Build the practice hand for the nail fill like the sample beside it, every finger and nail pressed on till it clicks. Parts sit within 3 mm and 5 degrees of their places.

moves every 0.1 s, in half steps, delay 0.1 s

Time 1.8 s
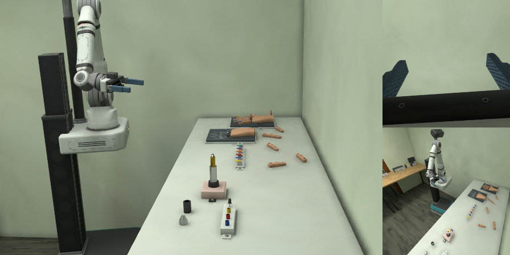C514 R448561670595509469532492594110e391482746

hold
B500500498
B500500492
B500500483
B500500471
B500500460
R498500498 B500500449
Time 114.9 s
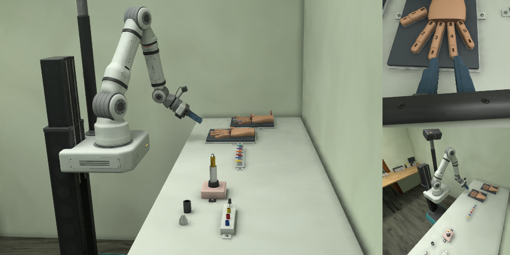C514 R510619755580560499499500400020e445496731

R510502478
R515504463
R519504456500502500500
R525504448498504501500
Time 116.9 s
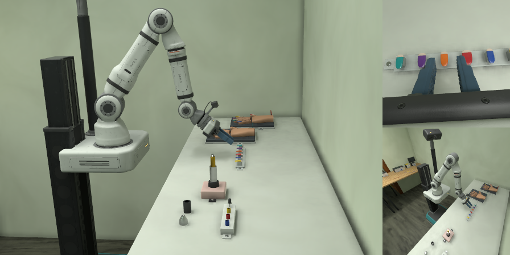C514 R542627683578562490488500401028e475500688

R515506468
R508506480
R504506486500502500500
R504502494
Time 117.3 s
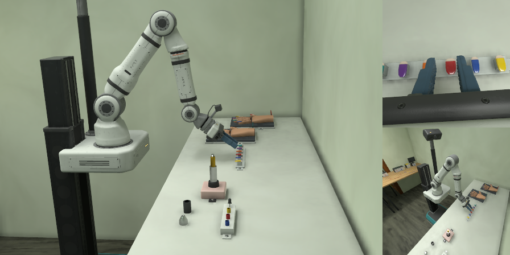C514 R545628677578562491488500401028e477501684

R503500497
hold
hold
hold
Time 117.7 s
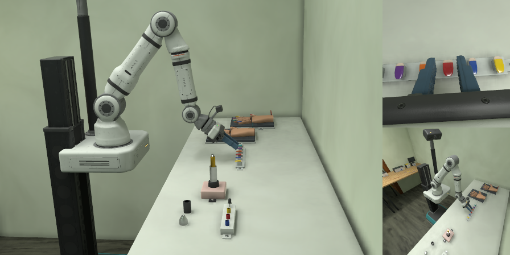C514 R545628677578562490487500401028e477502684

R504504499
R508510498500502500500
R514514498
R514518498501502502500
R512518498
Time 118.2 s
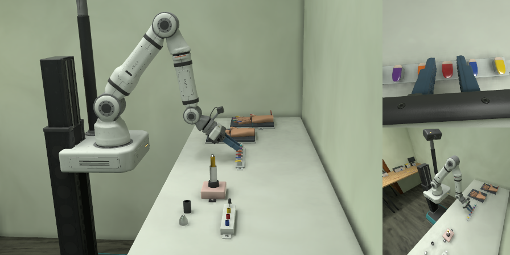C514 R547631676578562489486500401028e480504684

R510516497
R506514498
R506512498
R504508501
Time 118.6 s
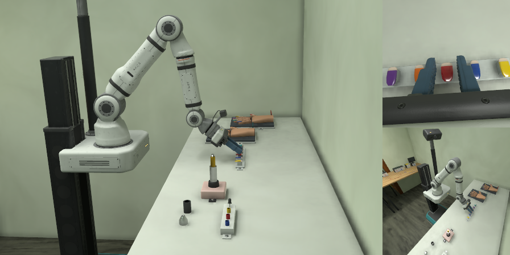C514 R549634676578562489486500401028e483507683

R504504501
hold
R500500500
R498500501500500500472
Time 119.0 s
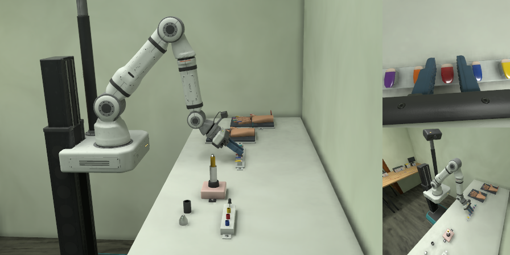C514 R550635676578562489486500401028e484507683

hold
R500500500
hold
hold
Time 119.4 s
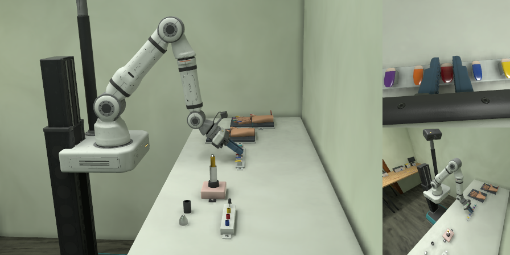C514 R550635676578562489486500401017e484507683

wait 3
R500492500
R500482500
R499468503500502500500
R499460509500504500500
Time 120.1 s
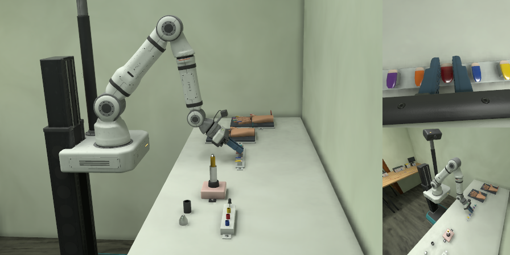C514 R550632676577562489486500401017e481505684

R500456525500506500500
R498456540500508500500
R500460557500512500500
R500466571500516500500
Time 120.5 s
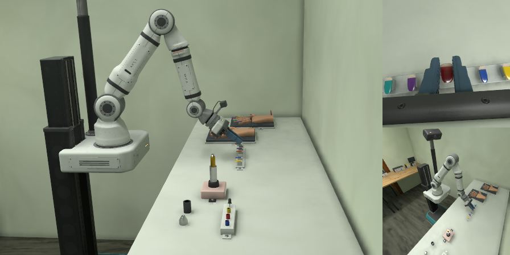C514 R549623683577562484480500402017e473499691

R499474589501520497500
R499480599501522497500
R498488604500526500500
R500492603500530500500
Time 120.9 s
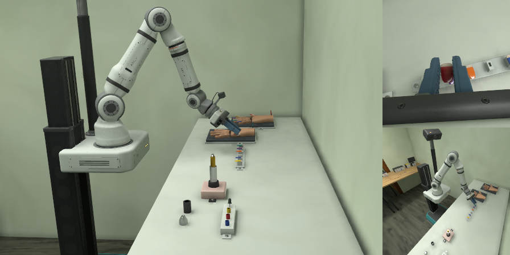C514 R549618703574561472465501406017e469498706

R499498606500532500500
R496500604500534500500
R496500604500534500500
R498500604500534500500
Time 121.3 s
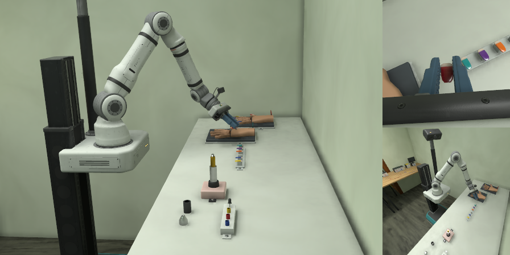C514 R549618724566561455444500417017e469503723

R498502604501534502500
R498502604503534501500
R499502606501532502500
R497502606500530500500
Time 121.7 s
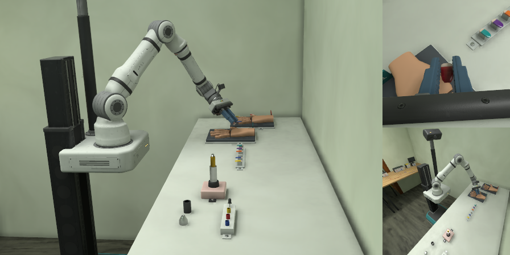C514 R549618746553561441426500433017e471514738

R498506604500528500500
R498508597500526500500
R499508587500522500500
R498510578500518500500
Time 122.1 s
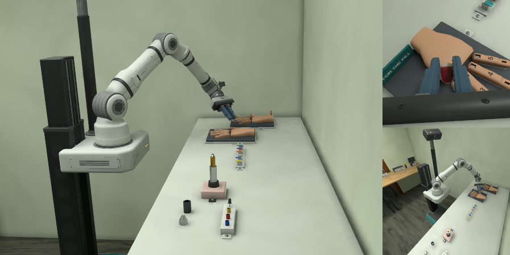C514 R548620766541561432414499448017e473529751

R499512568502512499500
R500514557502510499500
R500512544
R500512534500504500500
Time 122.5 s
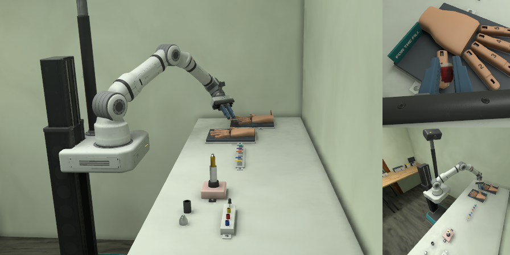C514 R548622778535562430411500455017e474538757

R501510521
R502508512
R500504506
R499500504
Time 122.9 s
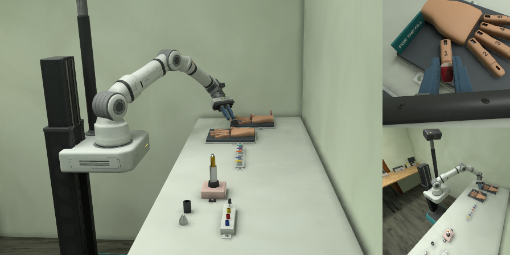C514 R548624782535562429410499456017e475545760

R501500502
hold
R500500500
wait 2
R503504495500502500500
R505510490
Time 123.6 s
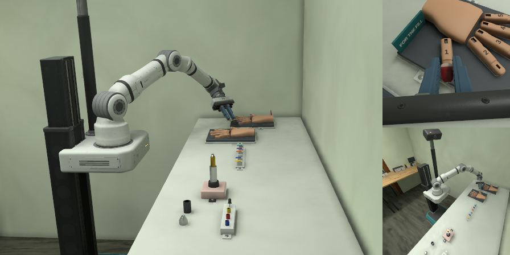C514 R548624782535562429410500456017e475545760

R508514485497502499500
R507516483
R506516485499502498500
R503514491
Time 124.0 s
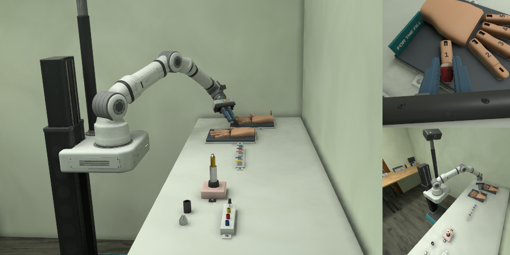C514 R549627780534561428410500457017e477546759

R501512496
R499510498
R500508500
R502508499
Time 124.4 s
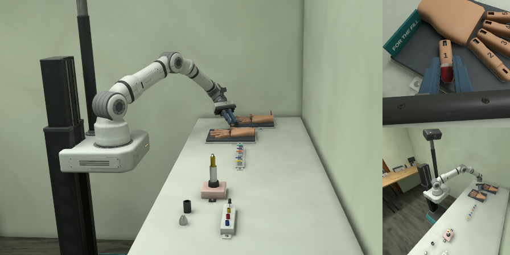C514 R549630778534561428410500457017e477547759

R502506499
R501506497
R499506498
R500508500
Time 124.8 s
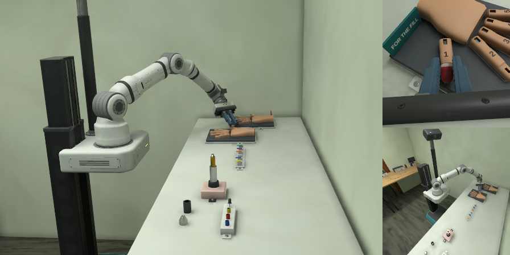C514 R550631778534561428410500457017e477548759

R500508500
R500508500
R498510501
R500514500
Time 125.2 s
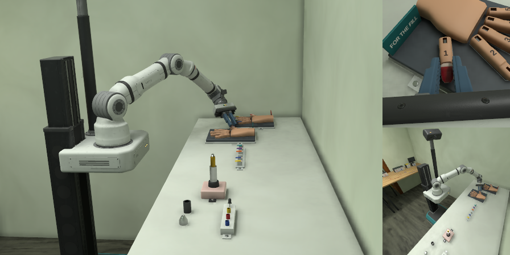C514 R550632778534561428410500457017e478549760

R500518500
R500522500
R500524500
R500526500
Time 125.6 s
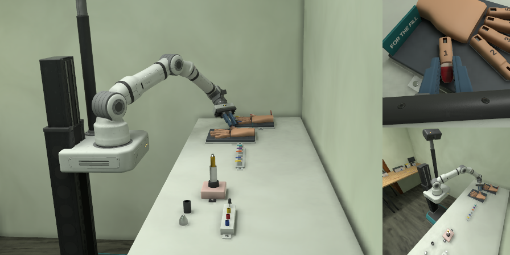C514 R550632778535560428410501457017e478550760

hold
R500526500
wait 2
R500522500
R500520500
R500514500
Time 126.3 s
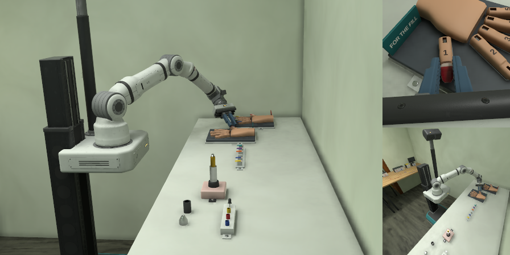C514 R550632778535559427410501457017e478550760

R500510500
R500506500
R500502500
R500498500
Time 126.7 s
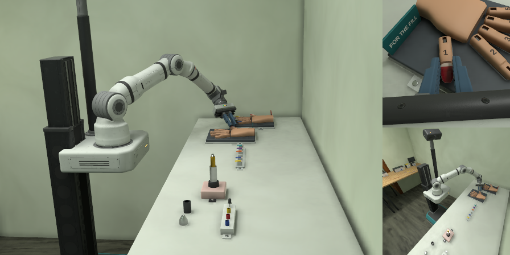C514 R550632778534560428410500457017e478549760

R500496500
hold
R500494500
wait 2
R500494500499500498510
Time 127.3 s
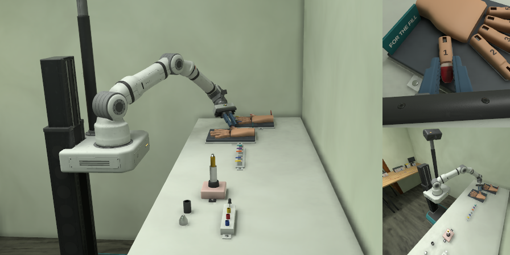C514 R550632778534561428410500457017e478549760

R500494500499500498508
hold
hold
hold
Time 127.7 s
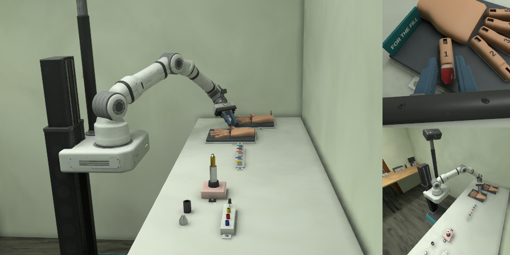C514 R550631778534561428410501457025e478548759

hold
hold
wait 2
R499492498
R499484498
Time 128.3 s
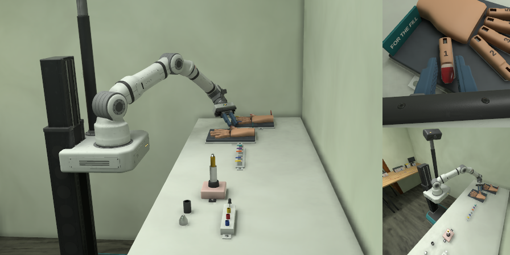C514 R550631778534561428410500457025e477548759

R499472492500498500500
R499466484
R497464465500494500500
R496468449499492503500
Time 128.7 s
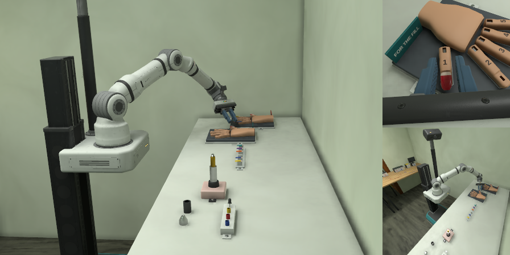C514 R550625775536561429410500455025e476541757

R497474432499490503500
R497480419500486500500
R495484407500482500500
R492488399500478500500
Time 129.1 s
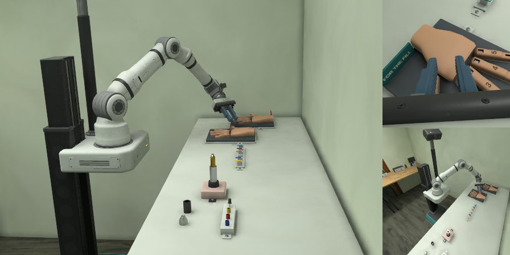C514 R549620759542561433415500447025e474525747

R493492395499474498500
R494496392499472498500
R494498391500472500500
R494500391500472500500
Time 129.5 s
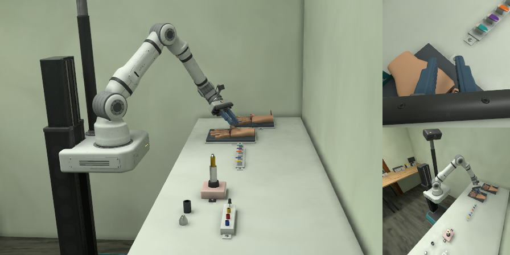C514 R548619737555560442427500431025e471511733

R492500393500470500500
R492500393500470500500
R492500393500470500500
R494500392500470500500
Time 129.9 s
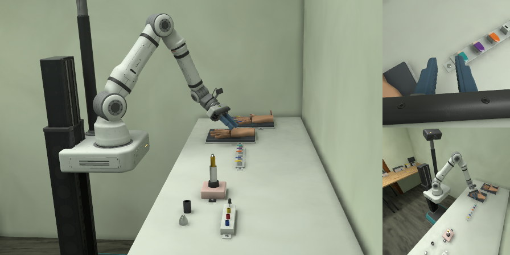C514 R546619714566561456444501417025e469502718

R494500392498470501500
R494500392498470501500
R495502394498472501500
R495504394499474503500
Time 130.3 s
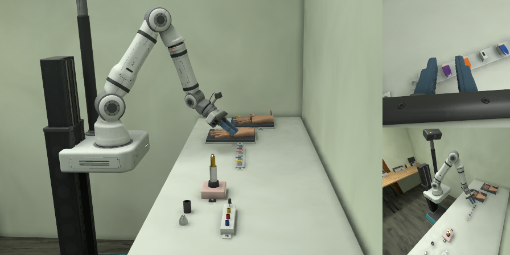C514 R545620692573561470462500407025e469497701

R494508397499476503500
R492512399500476500500
R494514410500480500500
R497516419498484501500
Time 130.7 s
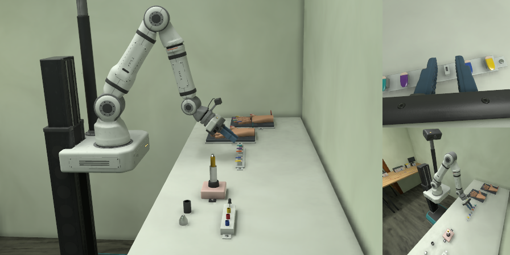C514 R544622672577562482477500403025e471497684

R499518431498488501500
R498520442499490498500
R498520454499492498500
R497518465
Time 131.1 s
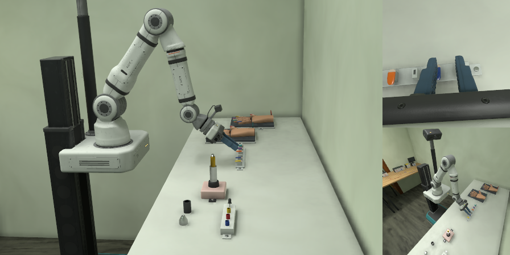C514 R543626659578561488485500401025e473500673

R499512477
R499510485
R499506492
hold
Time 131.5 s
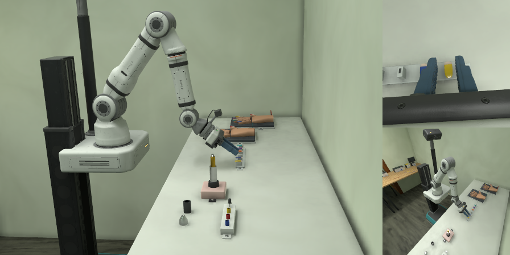C514 R543628656578561488486500401025e475502669

R499500498500498500500
R500500500
hold
hold
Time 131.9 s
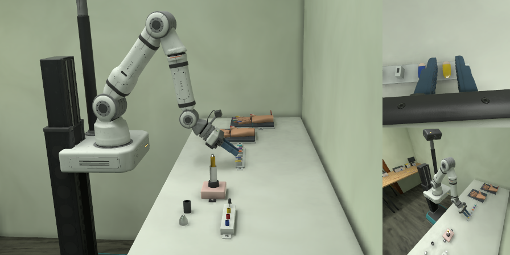C514 R543629655578561489486500401025e475502669

R504506501
R508514499503500501500
R512522498
R512522498
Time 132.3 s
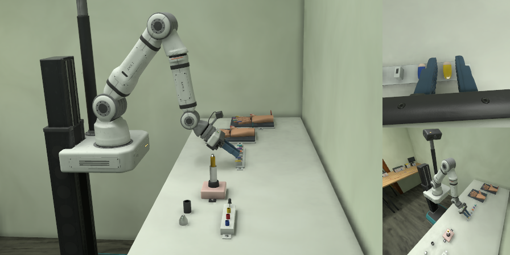C514 R545631655578562490486501401025e477504668

R510520499
R508516499
R506510500
R504508501
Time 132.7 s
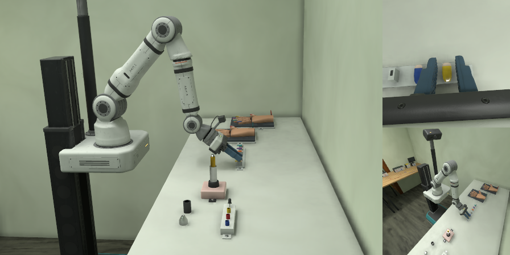C514 R546635655578562490486501401025e481507667

hold
hold
hold
R498498501500500500475
hold
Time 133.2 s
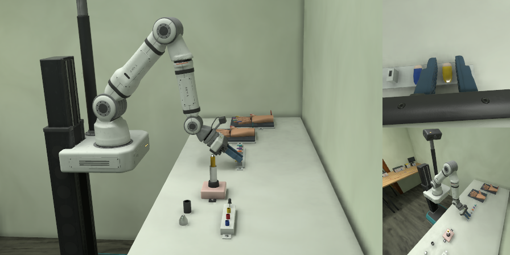C514 R547635655578562490486501401025e481508667

hold
hold
hold
hold
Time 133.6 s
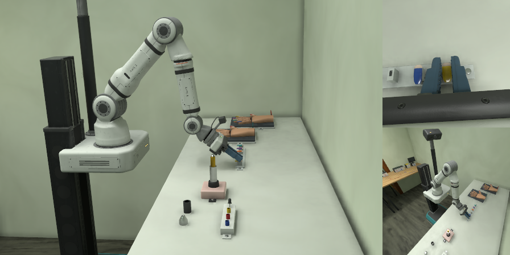C514 R547635655578562490486501401013e481508667

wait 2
R500492500
R500482500
R498470507500502500500
R497462516
R495462535500502500500
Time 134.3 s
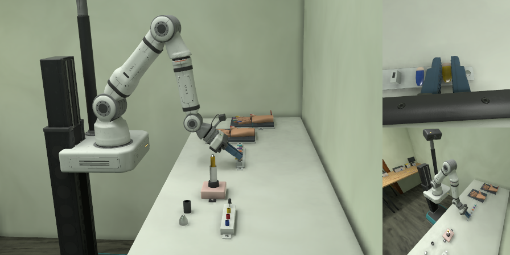C514 R546631656578562489486501401013e477503670

R492464553500504500500
R488472571501506502500
R486478585502506499500
R484486598502508499500
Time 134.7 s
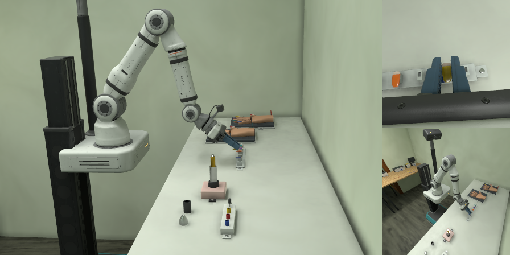C514 R545625666577562487483501401013e473499678

R482490607500510500500
R482494613498512501500
R480496614500512500500
R482500611500512500500
